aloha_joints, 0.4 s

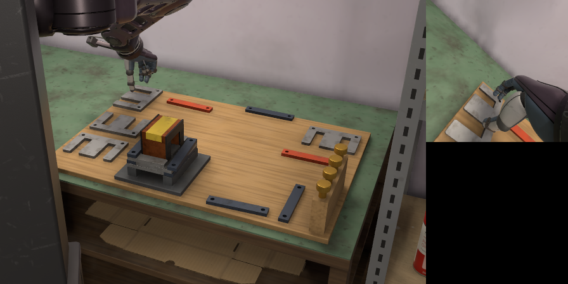R joints 78 33 -117 64 49 -48 95, 624 -262 59, 1 0 -100, 84 -54 0, 46, tips 13 10 105, 20 68 106, 6 69 105, -8 34 55, -18 33 50. Torso joints 743. Base. Camera -756 -202 700, 85 -15 -51, -17 -98 1
[1.355, 0.572, -2.036, 1.109, 0.847, -0.840, 1.654, 0.57, 0.013, 0.010, 0.105, 0.020, 0.068, 0.106, 0.006, 0.069, 0.105, -0.008, 0.034, 0.055, -0.018, 0.033, 0.050, 0.743, 0.000, 0.000, 0.000]

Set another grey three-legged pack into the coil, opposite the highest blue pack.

[1.335, 0.565, -2.034, 1.088, 0.843, -0.826, 1.653, 0.57, 0.013, 0.010, 0.105, 0.020, 0.068, 0.106, 0.006, 0.069, 0.105, -0.008, 0.034, 0.055, -0.018, 0.033, 0.050, 0.743, 0.000, 0.000, 0.000]
